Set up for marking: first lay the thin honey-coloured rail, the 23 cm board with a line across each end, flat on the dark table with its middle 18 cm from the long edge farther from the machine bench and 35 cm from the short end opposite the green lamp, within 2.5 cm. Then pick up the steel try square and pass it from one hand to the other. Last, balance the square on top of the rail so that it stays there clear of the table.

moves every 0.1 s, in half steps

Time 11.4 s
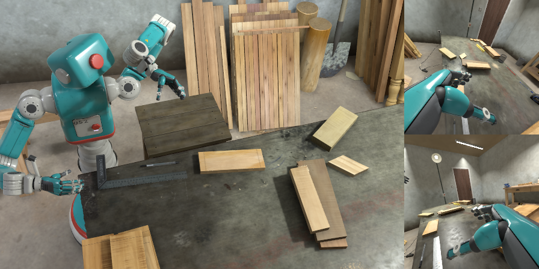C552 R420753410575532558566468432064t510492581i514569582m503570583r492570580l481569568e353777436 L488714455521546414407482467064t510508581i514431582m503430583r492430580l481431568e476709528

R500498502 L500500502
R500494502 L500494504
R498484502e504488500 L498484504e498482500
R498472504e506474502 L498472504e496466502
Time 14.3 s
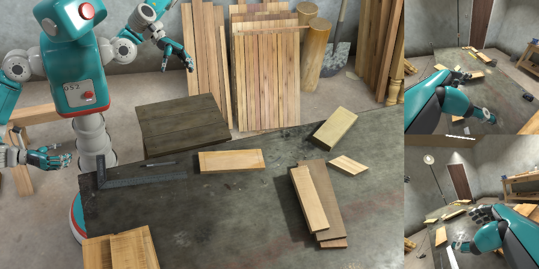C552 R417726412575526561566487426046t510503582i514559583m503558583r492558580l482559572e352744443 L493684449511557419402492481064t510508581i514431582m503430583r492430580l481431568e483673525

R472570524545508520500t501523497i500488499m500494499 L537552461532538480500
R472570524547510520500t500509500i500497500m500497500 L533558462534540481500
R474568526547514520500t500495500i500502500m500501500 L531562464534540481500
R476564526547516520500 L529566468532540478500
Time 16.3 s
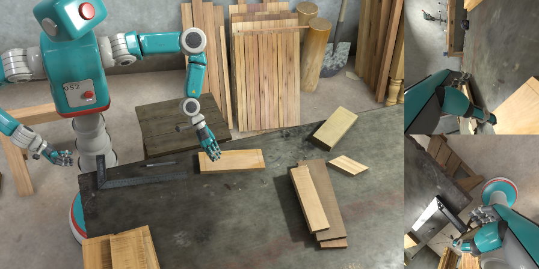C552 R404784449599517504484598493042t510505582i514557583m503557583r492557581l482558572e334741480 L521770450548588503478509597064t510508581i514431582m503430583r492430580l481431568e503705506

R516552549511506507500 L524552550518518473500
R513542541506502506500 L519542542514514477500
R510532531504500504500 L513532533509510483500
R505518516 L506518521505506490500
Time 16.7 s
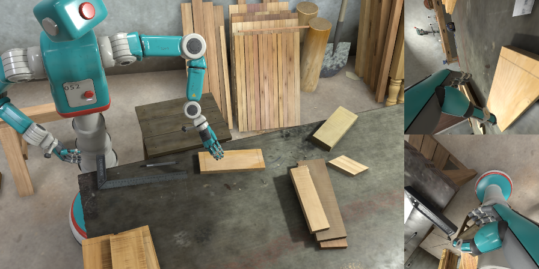C552 R408794458598521502479598499042t510505582i514557583m503557583r492557581l482558572e339746486 L526779459563578506490501599064t510508581i514431582m503430583r492430580l481431568e502712510

hold
hold
hold
hold
hold
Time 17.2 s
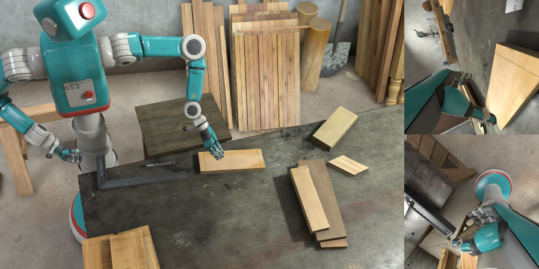C552 R408795458598521503479598499042t510505582i514557583m503557583r492557581l482558572e340746487 L527780459564577506491500600064t510508581i514431582m503430583r492430580l481431568e501713511

R496498502 L496494502
hold
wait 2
Lt500501500i500499500
Lt500505498i500494497m500497498r500499499
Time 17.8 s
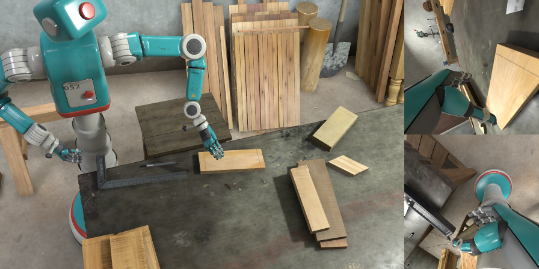C552 R408795458598521503479598499042t510505582i514557583m503557583r492557581l482558572e339746487 L527780459564577506491500600064t510508581i514430582m503430583r492430580l481431568e502712510

Lt499511494i500488493m500490495r500494497l500497498
Lt500514491i500485490m500485491r500489494l500494496
Lt499512491i500486490m500486491r500487492l499489491
Lt499507493i500491492m500491493r500488491l498489490
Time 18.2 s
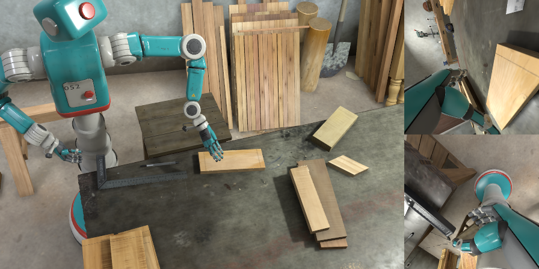C552 R408795458598521503479598499042t510505582i514557583m503557583r492557581l482558572e339746487 L527780459564577506491500600064t509522572i514417575m503415574r492418573l481423562e502712510

Li500494494
Lt501502498i500496496m500498498r500496496
Li500497496l500497497
Li500498497
Li500498497
Li500498497
Li500498497
Li501499498
Li501499498
Li500499498
Li500498497
Li500498497
Li500498497
Li500498497
Li500498497
Li500498497
Li500498497
Li500498497
Li501498497
Li501499498
Li501499498
Li500499497
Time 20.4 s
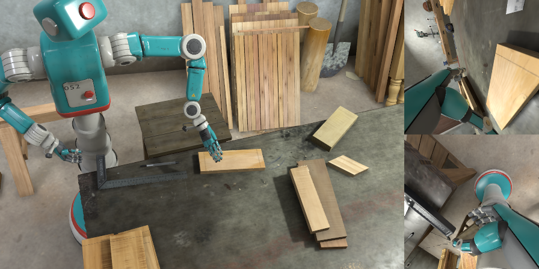C552 R408795458598521503479598499042t510505582i514557583m503557583r492557581l482558572e339746487 L527780459564577506491500600064t510525570i514414573m503412571r492412568l480417555e502712510

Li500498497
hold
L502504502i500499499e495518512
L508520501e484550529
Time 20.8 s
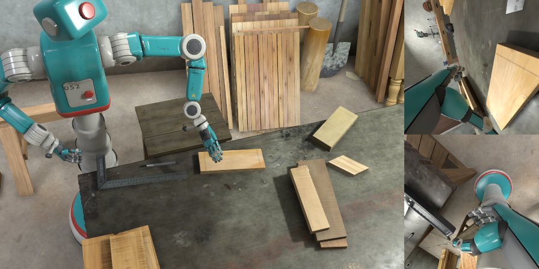C552 R408795458598521503479598499042t510505582i514557583m503557583r492557581l482558572e339746487 L527780459564577506491500600064t510525570i514412570m503412571r492412568l480417555e501713511

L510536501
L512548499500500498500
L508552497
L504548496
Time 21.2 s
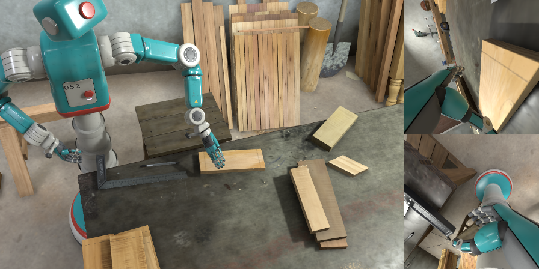C552 R408795458598521503479598499042t510505582i514557583m503557583r492557581l482558572e339746487 L530790459564576507490500600064t510525570i514412570m503412571r492412568l480417555e496728514

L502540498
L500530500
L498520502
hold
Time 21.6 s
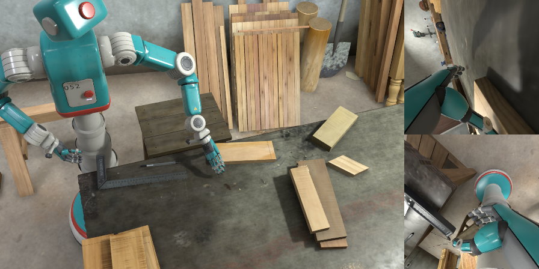C552 R408795458598521503479598499042t510505582i514557583m503557583r492557581l482558572e339746487 L530797459564576507490499600064t510525570i514412570m503412571r492412568l480417555e493735513

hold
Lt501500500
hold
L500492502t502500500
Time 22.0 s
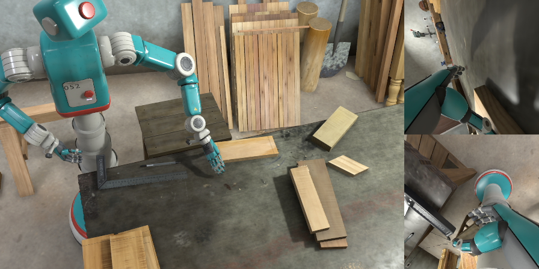C552 R408795458598521503479598499042t510505582i514557583m503557583r492557581l482558572e339746487 L530797459564577507490499600064t509525570i514412570m503412571r492412568l480417555e493735513

L502476504
L509466513498498500500
L524466528500494500500
L533474539500492500500
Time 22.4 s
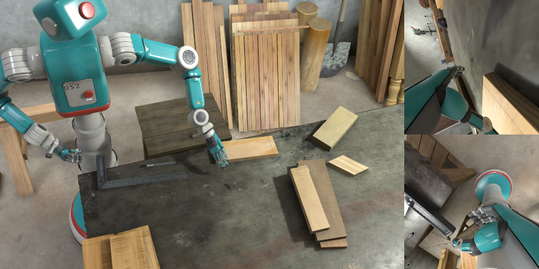C552 R408795458598521503479598499042t510505582i514557583m503557583r492557581l482558572e339746487 L534791463564577508488500599064t511525570i514412570m503412571r492412568l480417555e495729515

L535486541500492500500
L531494539498494500500
L526498532498494500500
L518498524
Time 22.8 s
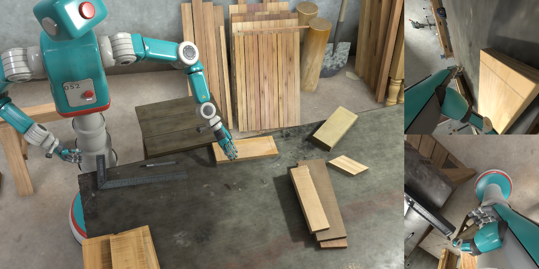C552 R408795458598521503479598499042t510505582i514557583m503557583r492557581l482558572e339746487 L541790470563577510483501599064t511525570i514412570m503412571r492412568l480417555e495727517

L507498513
hold
hold
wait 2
L502514502502498500500
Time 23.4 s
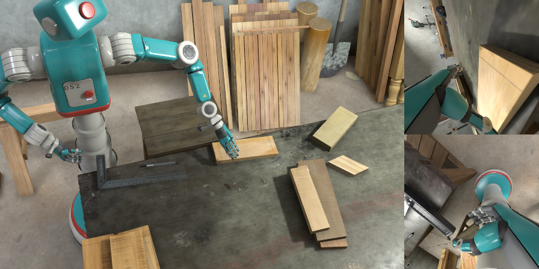C552 R408795458598521503479598499042t510505582i514557583m503557583r492557581l482558572e339746487 L541790471563577510483501599064t511525570i514412570m503412571r492412568l480417555e495727518

L504530502
L502534502500498498500
L500526502
L498514500
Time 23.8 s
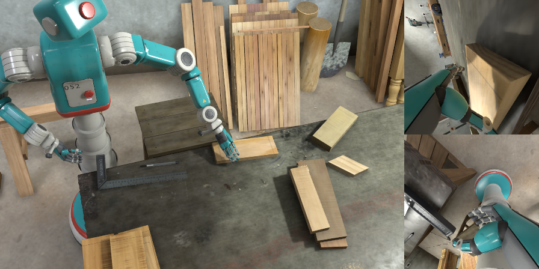C552 R408795458598521503479598499042t510505582i514557583m503557583r492557581l482558572e339746487 L542797472563576512481500598064t511525570i514412570m503412571r492412568l480417555e493734516

hold
hold
hold
Lt499495505i500513509m500512509r500511509l502510510
L498498502t499489508
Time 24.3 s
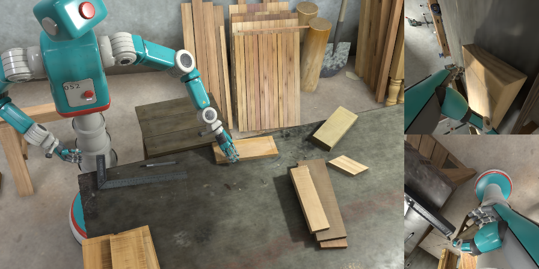C552 R408795458598521503479598499042t510505582i514557583m503557583r492557581l482558572e339746487 L542797471564576512481500598064t510523572i514418575m503417575r492417573l481422560e492735515

Li500513508m500512508r500512508l501510509
Lt500493505l500504503
Lt502500500i500503501m500501499r500506503l500503502
Lt502499500i500506502m500501499
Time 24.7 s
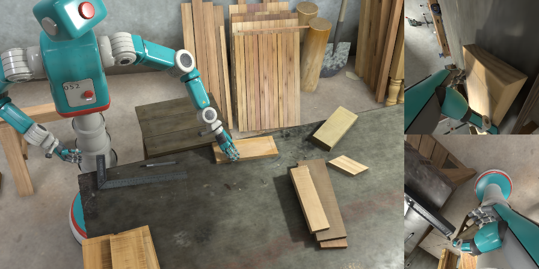C552 R408795458598521503479598499042t510505582i514557583m503557583r492557581l482558572e339746487 L542797471564576512481500598064t509519576i514423578m503424579r492427579l482431567e492734515

L496500496i500505502
L491498481t501495502i500507503m500504502r500504501l500501501
L487498465
L482498448t500494503i501507503
